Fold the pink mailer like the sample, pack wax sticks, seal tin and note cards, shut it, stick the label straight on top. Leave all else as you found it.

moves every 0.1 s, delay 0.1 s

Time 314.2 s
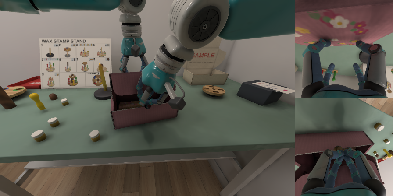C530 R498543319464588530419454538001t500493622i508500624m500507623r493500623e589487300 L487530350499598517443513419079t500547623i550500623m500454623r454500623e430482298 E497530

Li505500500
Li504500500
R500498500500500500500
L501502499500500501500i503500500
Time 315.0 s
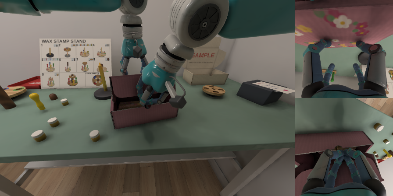C530 R498542319464589529419455538001t500493622i508500624m500507623r493500623e589487300 L488531349498599517446513417079t500547623i548500623m500454623r454500623e430483298 E497530

L502504495i503500501
R501499499499500500500 L502504495
R501498499499500500500r502500499 L502504495i503500501
R501498499499500500500m500497498 L501505495i503500500
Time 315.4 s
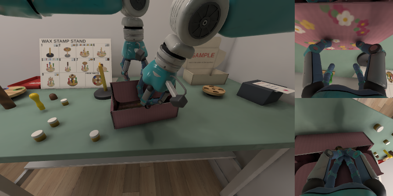C530 R499542319464589527419456539001t500493622i508500624m500507623r493500623e589487300 L488532347497598517449513415079t500546623i547500624m500454623r454500623e430484298 E497530

hold
Rr502500498
Rm500496498
hold
L501503498t500502501
R500498500503500500500 L501505496t500503501
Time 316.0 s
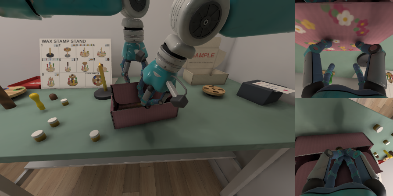C530 R499542318465590527419456539001t500493622i508500624m500508623r493500623e589487300 L488533346497598517449513415078t500545623i546500623m500454623r454500623e429484298 E497530

R500498499506500501500r502500499 L501507495
R501498498507500502500 L502508495
R501498499507499502500 L502508494t500504500
R500499498507499502500 L502508494500500500500
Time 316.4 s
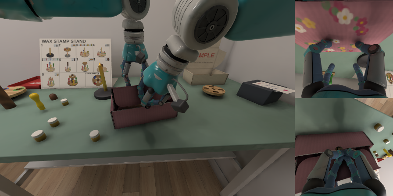C530 R499542318464588532420453537001t500493622i508500624m500508623r493500623e590488299 L488534346496598517449513415077t500544623i546500623m500454623r454500623e429485298 E497530

R500498498508500502500 L502508495t500505500i505500500
R500498498509500502500 L502508495t500506500
R501498498508500502500t500502499 L501508495
R500498498507500502500r501500499e503503499 L501508495
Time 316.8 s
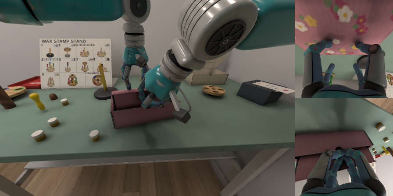C530 R499543317461582543421447531002t500493622i508500624m500508623r494500623e592491298 L489536345496598517449513415077t500544623i545500623m500454623r454500623e429487297 E497530

R500497500505500502500 L501507496t500507500
Ri496500498 Li506500500
L501504497t500508500
Rm500497498
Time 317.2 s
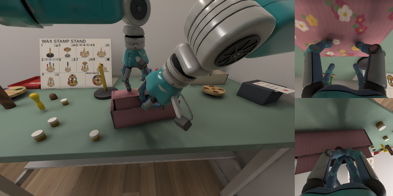C530 R499542316459578548423443527002t500492622i508500624m500508623r494500622e592492298 L489537344496598517449513415077t500545623i545500623m500454623r454500623e429487297 E497530

R500498501 Lt500508501
R502496498r500500499 L501506497i507500500
R505494493500499500500i495500498 L501508496500499500500t500508501
R509491488 L500507497t500506500i503500500
R514485487r502500499 L500505498i499500500
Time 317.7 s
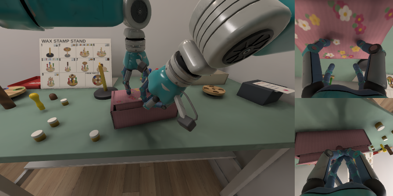C530 R500541315459578548422443527002t500492622i508500624m500508622r492500623e593491297 L489539343496599517449512415081t500549624i550500623m500454623r454500623e429488297 E497530

R521478490 L500504498t500503500i496500500
R528473495 L500506498t500502500i495500500
R530473500 L500508498t500502500i495500500
R526477503r503500499 L501510498t500502500
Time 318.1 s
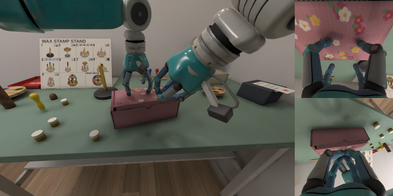C530 R511531311459578548422443526002t500492622i507500624m500508622r492500623e603485295 L489540343496599517450512415081t500549623i548500623m500454623r454500623e429489297 E497530

R514487503 Lt500502500i496500500
Lt500501500
R500499500 Li497500501
Li497500501
Lt500500501
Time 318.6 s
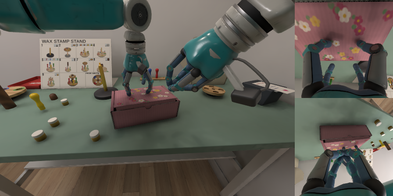C530 R516527312459578547422443526002t500492622i507500624m500508622r492500623e610479291 L489541342496599516449512415081t500548622i546500622m500454623r454500623e429489297 E497530

hold
Lt500500501i498500501
Lt500499501
L500508499
Rr503500498 Lt500499501i498500501
hold
Lt500498501i498500501
hold
Rr504500499 Lt500498501
Li499500501
Ri495500497 Lt500498501
hold
Rm500496498 L500499500500500500500t500497501
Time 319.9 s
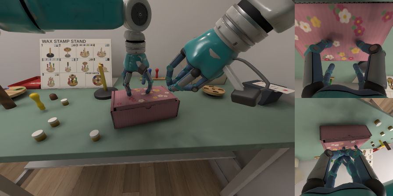C530 R516527312459578547422443526002t500492622i507500624m500508622r492500623e610479291 L489540342496599516450512414080t500547623i546500623m500454623r454500623e429489297 E497530

hold
L501500500503500500500t500499500
L502498492t500501499i501500500
L504497482502499499500i502500499
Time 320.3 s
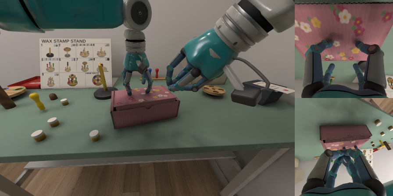C530 R516527312459578547422443527002t500492622i507500623m500508622r492500623e610479291 L489540342496599516449512415078t500545624i545500624m500454623r454500623e429489297 E497530

L505498476502499499500
L506500475
Rr504500498 L505503481501500500500t500502500
L503507489t500504500
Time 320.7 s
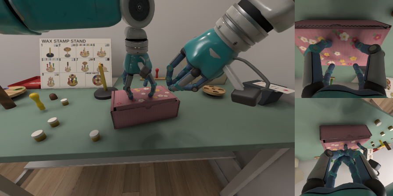C530 R516527312459578547422443527002t500492622i507500623m500508622r492500623e610479291 L492540332497598518450514415075t500543623i546500623m500454623r454500623e426491296 E497530

L502509495t500506500
Lt500507501
hold
Lt500508501i502500501
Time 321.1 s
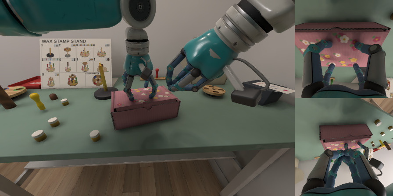C530 R516527312459578547422443527002t500492622i507500623m500508622r493500623e610479291 L492540331497598518450514415075t500542622i545500622m500454623r454500623e426491296 E497530

Lt500509501
Lt500510501
L501509497
Lt500511502i503500502
Lt500512502
Lt500513501
Ri494500497 Lt500514501i504500501
hold
Lt500515501
Ri494500498 Lt500516500i505500500
hold
Lt500517500
Rr505500498 Li506500500
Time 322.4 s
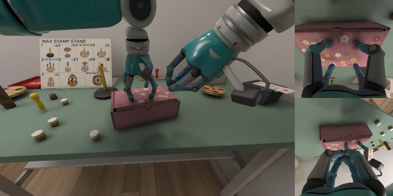C530 R516527312459578547422443527002t500492622i507500624m500508622r493500623e610479291 L492540331497598518450514415076t500543623i545500623m500454623r454500623e426491296 E497530

L500499499500500500500t500518500
hold
L500500498i501500500
L498496496502499499500t500505499i497500500
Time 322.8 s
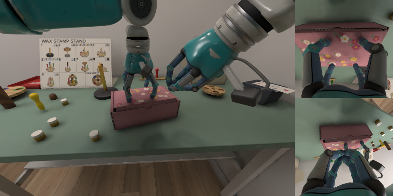C530 R516527312459578547422443527002t500492622i507500624m500508622r493500623e610479291 L492539331497599517449513415088t500555624i550500623m500454623r454500623e426491296 E497530

L494490497501499498500t500502499
L484489495500500496500t500495500
L471494491498500493500t500489500
L462500488497500490500t500490500i499500500
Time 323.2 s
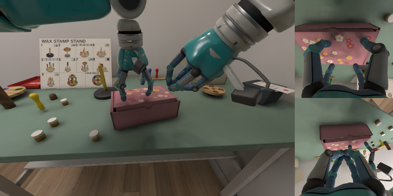C530 R516527312459578547422443527002t500492622i507500624m500508622r493500623e610479291 L487536329501599517450515415088t500556623i547500623m500454623r454500623e421491296 E497530

L458502486496500489500t500493500
L458503485496500489500
L459503486496500489500
L467507488497500491500
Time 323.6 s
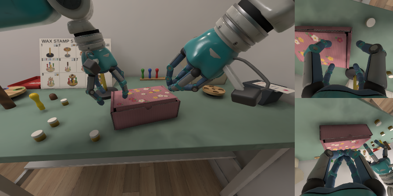C530 R516527312459578547422443527002t500492622i507500624m500508622r493500623e610479291 L470538323517598511453518414080t500547623i547500623m500454623r454500623e398496289 E497530

L478514492498500494500
L489517496499500497500
L496516498
L499511499
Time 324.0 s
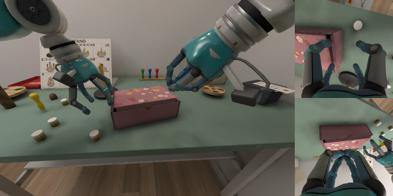C530 R516527312459578547422443527002t500492622i507500624m500508622r493500623e610479291 L461544321525596508454519413079t500547623i547500623m500454623r454500623e386501280 E497530

hold
Ri494500497
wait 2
L500501499
L500504499
L500505499
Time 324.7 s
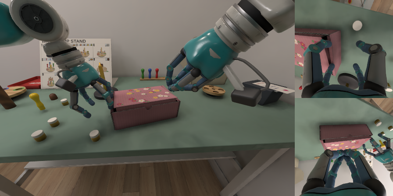C530 R516527312459578547422443527002t500492622i507500624m500508622r493500623e610479291 L461546321525596508454519413079t500547623i547500623m500454623r454500623e386502279 E497530

L500506499
L500507499499500501500
L499507499
Li499500501m500499501
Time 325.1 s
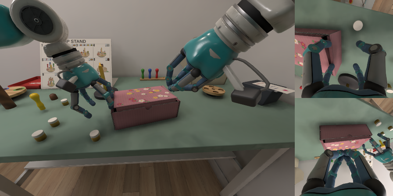C530 R516527312459578547422443526002t500492622i507500624m500508622r493500623e610479291 L461546321527596508454520413080t500547623i547500623m500454622r454500623e385503279 E497530

hold
hold
R495505500504500501500
R490512499509500502500 L500508499
R486518498512500503500
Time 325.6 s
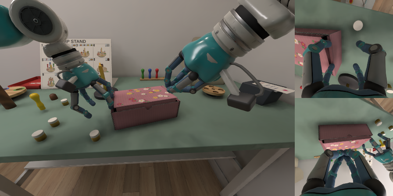C530 R515529312458575551423441524002t500492622i507500624m500508622r493500623e609481292 L461546321527596509455521413079t500547623i547500623m500454623r454500623e385503279 E497530

R484522497515500505500 Li498500501
R483523498516500505500
R483523498515500505500 Lm500499502
R485520501512500504500
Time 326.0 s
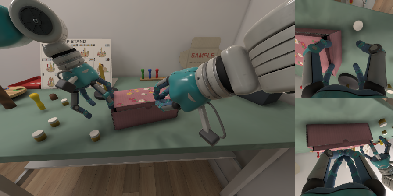C530 R508538311454560565426433510002t500492622i507500624m500508622r493500623e603497292 L461546321527596509455521413079t500547623i547500623m500454623r454500623e385503279 E497530

R488518505509500503500 Lm500498502
R492513508 Li498500501
R497509508e498502500
R499504506
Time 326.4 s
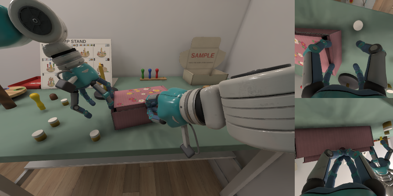C530 R503546314452551571429430502002t500492622i507500624m500508622r493500623e599509289 L461546321527596509455521413079t500547623i547500623m500454623r454500623e385503279 E497530

Li498500501
R500499500500500500500
R500499500
Lm500497501
R497501502 Li497500501
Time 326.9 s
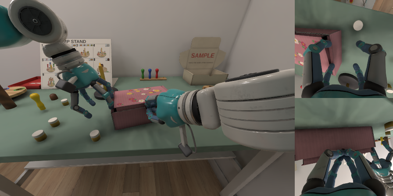C530 R503547314452551571429430502002t500492622i507500624m500508622r493500623e599508289 L461546321527596509455521413079t500547623i547500623m500454623r454500623e385503279 E497530

R495502504
R496501503
hold
hold
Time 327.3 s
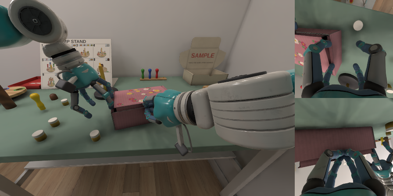C530 R502547315452551571429430502002t500492622i507500624m500508622r493500623e597509290 L461546321527596509455521413079t500547623i547500623m500454623r454500623e385503279 E497530

Lm500497500
hold
R500499502 Lm500496500
R499499503
R499499503
R499499503
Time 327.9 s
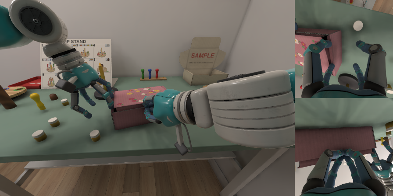C530 R501547316452551571429430502002t500492622i507500624m500508622r493500623e597509290 L461546321527596508455521413080t500547623i547500623m500454623r454500623e385503279 E497530

hold
R499500503501500500500 Lm500496501
hold
hold
R499499502t500502498
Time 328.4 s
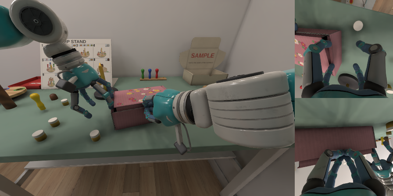C530 R501547316452551572429430502002t500492622i507500624m500508622r494500623e597509290 L461546321527596508455521413080t500547623i547500623m500454623r454500623e385503279 E497530

R499497503
R499495503m500497498
R499492503t500502499
R499490503 Li497500501
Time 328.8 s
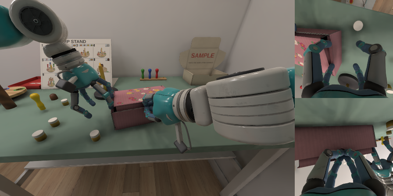C530 R501546316452551572429430502003t500492621i507500624m500508622r494500623e597508290 L461546321527596509455521413080t500547623i547500623m500454623r454500623e385503279 E497530

R499489503
R499488504
R500487504
R500487504
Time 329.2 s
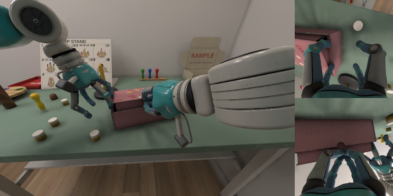C530 R501541317452551571429430502003t500492622i507500624m500509622r494500623e597506291 L461546321527596509455521413080t500547623i547500623m500454623r454500623e385503279 E497530

R500487504i494500497
R499488504 Lm500495501
Li496500501
R500498501
